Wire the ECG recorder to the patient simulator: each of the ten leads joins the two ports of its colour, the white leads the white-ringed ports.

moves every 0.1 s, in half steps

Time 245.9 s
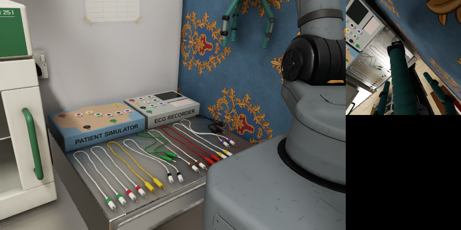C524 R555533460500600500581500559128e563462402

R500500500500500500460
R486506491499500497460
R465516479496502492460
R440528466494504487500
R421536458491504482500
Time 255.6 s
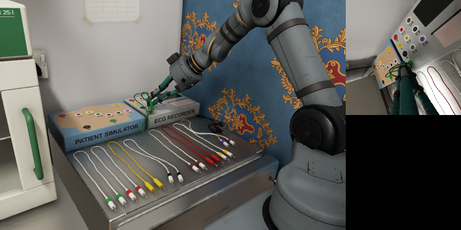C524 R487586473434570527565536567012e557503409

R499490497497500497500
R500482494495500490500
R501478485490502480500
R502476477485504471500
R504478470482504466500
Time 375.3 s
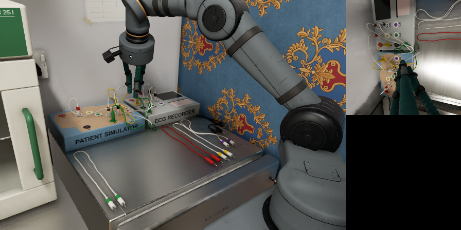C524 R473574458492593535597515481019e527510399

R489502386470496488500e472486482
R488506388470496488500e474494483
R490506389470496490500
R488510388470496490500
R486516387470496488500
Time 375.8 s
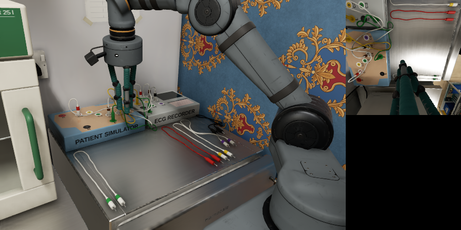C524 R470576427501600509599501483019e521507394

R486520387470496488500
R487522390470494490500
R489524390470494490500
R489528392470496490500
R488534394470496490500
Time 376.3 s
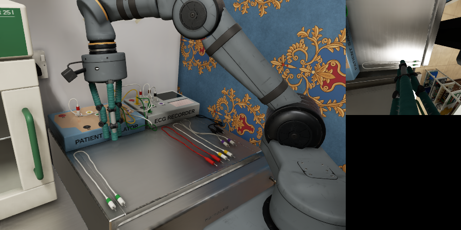C524 R466583397511598482599487489019e513508389

R490538399472496490500e467534491
R494542413472496490500e470536496
R498540434472496490500e466534505
R498534457475496493500
R499526478484498497500
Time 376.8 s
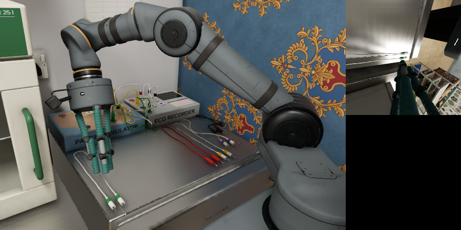C524 R465593378520589459597477498019e504517389

R503516492492500497500
hold
R501502498
hold
hold
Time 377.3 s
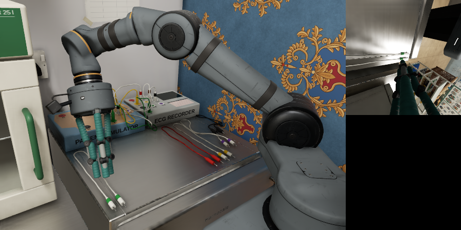C524 R465594377521588458597476499019e503518389

hold
R505516493489498496500
R508532484480498491500
R507540479475498487500
R509538480473496486500
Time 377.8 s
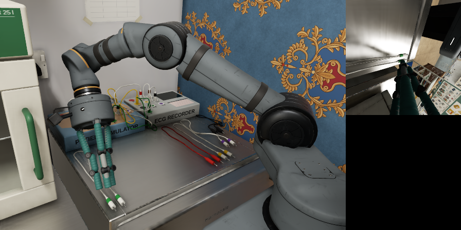C524 R466601374528579445595469505019e499525392

R508536484479498488500
R506532489486498493500
R505524493492498497500
R503518497
hold
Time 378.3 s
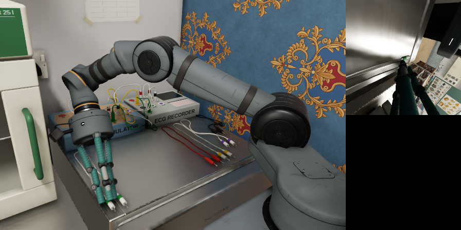C524 R468608371532572438593466509019e493533395

hold
hold
hold
hold
hold
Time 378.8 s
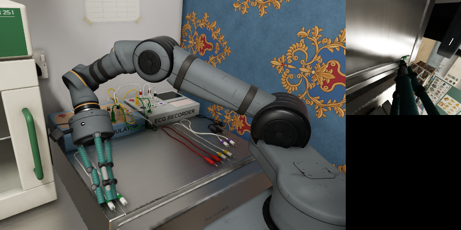C524 R468608371532572438593466509019e493533395

hold
hold
hold
hold
hold
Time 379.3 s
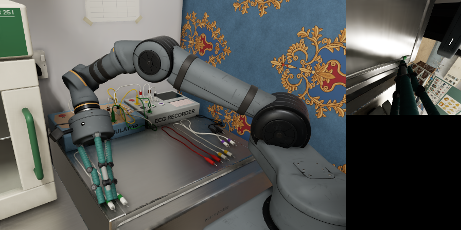C524 R468608371532572438594466509019e493533395

R500504500501500498490
R500504500501500498490
R500504500500500500490
R502504501502500501484
hold
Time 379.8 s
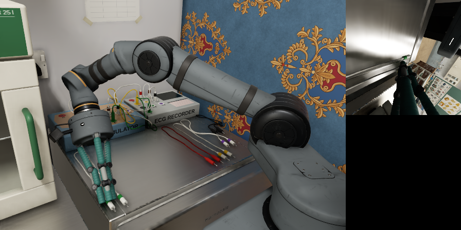C524 R467608371532572438593466509013e493533395

R502502501
hold
R499488508506500502500
R496470518514502507500
R491450531524502510500
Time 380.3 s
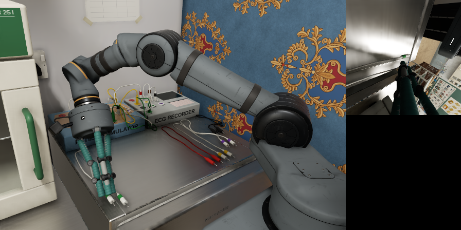C524 R467603374529577444595468505012e495529395

R487436549530502512500
R481432561531502513500
R480434571531502513500e523458493
R478438577533502514500
R477444579533500514500
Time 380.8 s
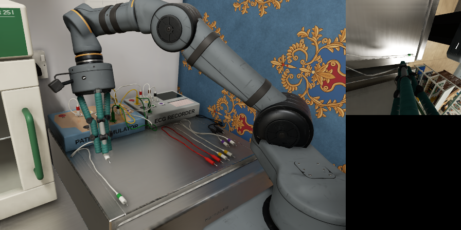C524 R462585393516594470598481495012e503515392

R475448578533500514500
R473450584533502514500
R474452586533502516500
R476456589533502516500
R474460593535502514500
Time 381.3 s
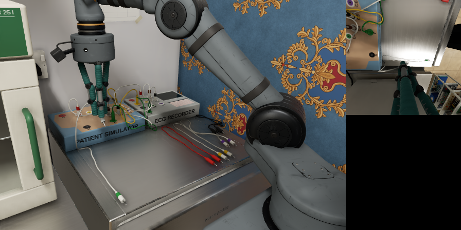C524 R455572416503600500599497490012e505509392

R472466592533502514500e501502504
R471470596533502516500e503510510
R473478596535502516500
R472488598535502516500
R470500598535502516500
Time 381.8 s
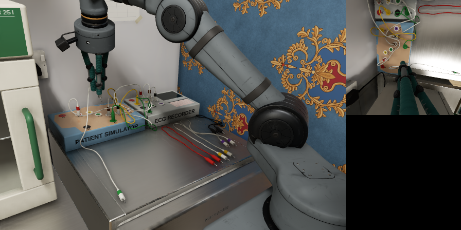C524 R448566443490595531598514489012e505511394

R470522591535502516500
R475542584535502516500
R482556564535502516500e529560495
R488562540534500518500
R491556520530500517500
